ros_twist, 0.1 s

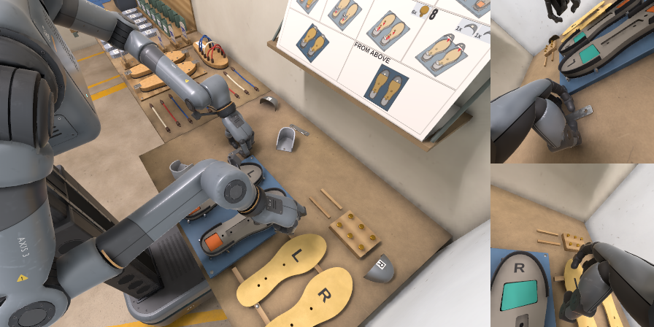R 374 -370 936, 0 1 -100, 83 -56 -1, 27, tips 18 16 108, 27 76 109, 6 44 75, -13 40 66. L 441 -54 849, 0 0 -100, -28 96 0, 6, tips 17 -30 107, 25 -61 109, 6 -44 75, -13 -40 67. Base. Camera 199 -577 1529, 27 54 -79, 86 -51 -6

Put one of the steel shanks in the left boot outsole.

right_twist: {linear: {x: 0.000, y: 0.000, z: 0.000}, angular: {x: 0.00, y: 0.00, z: 0.00}}
right_gripper: {position: 0.027}
right_thumb: {thumb_x: 0.000, thumb_y: 0.000, thumb_z: 0.000}
right_index: {index_x: 0.000, index_y: 0.000, index_z: 0.000}
right_middle: {middle_x: 0.000, middle_y: 0.000, middle_z: 0.000}
right_ring: {ring_x: 0.000, ring_y: 0.000, ring_z: 0.000}
left_twist: {linear: {x: 0.000, y: 0.000, z: 0.000}, angular: {x: 0.00, y: 0.00, z: 0.00}}
left_gripper: {position: 0.003}
left_thumb: {thumb_x: 0.000, thumb_y: 0.000, thumb_z: 0.000}
left_index: {index_x: 0.000, index_y: 0.000, index_z: 0.000}
left_middle: {middle_x: 0.000, middle_y: 0.000, middle_z: 0.000}
left_ring: {ring_x: 0.000, ring_y: 0.000, ring_z: 0.000}
cmd_vel: {linear: {x: 0.000, y: 0.000}, angular: {z: 0.00}}
